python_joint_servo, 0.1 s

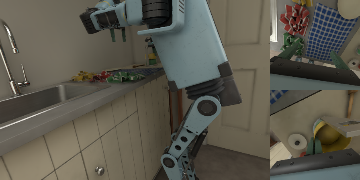R joints -10 88 33 114 91 -95 -55, 359 -492 1010, -1 1 -100, 98 -21 -1, 3. L joints 111 -1 -65 83 89 -115 85, 429 -56 1149, 0 0 -100, 0 -100 0, 110. Torso joints 465. Base. Camera -163 771 1064, 51 -82 -26, -86 -50 -12
right.servo_j([-0.178, 1.537, 0.578, 1.990, 1.582, -1.651, -0.960])
right.gripper.move(0.003)
left.servo_j([1.936, -0.021, -1.132, 1.457, 1.555, -2.013, 1.482])
left.gripper.move(0.110)
torso.move(0.465)
base.move(0.000, 0.000, 0.000)

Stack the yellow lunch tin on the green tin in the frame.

right.servo_j([-0.180, 1.534, 0.575, 1.992, 1.577, -1.646, -0.960])
right.gripper.move(0.000)
